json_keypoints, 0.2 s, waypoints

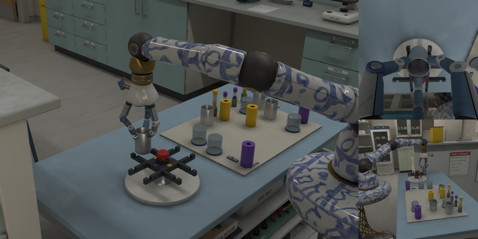R 575 325 149, -1 0 -100, -51 -86 0, 40, tips 0 -27 145, 25 14 145, -25 15 146. Base. Camera -310 1124 764, 61 -66 -44, -72 -69 3
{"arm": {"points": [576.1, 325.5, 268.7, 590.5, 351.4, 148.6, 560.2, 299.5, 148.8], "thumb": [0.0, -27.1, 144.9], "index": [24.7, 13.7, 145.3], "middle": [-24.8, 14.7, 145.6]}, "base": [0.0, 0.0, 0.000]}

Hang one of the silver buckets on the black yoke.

{"arm": {"points": [576.3, 324.6, 248.8, 587.0, 343.9, 128.8, 564.2, 305.0, 128.9], "thumb": [0.0, 4.2, 127.6], "index": [-14.9, -8.1, 115.8], "middle": [15.6, -9.1, 115.2]}, "base": [0.1, -0.1, 0.000]}
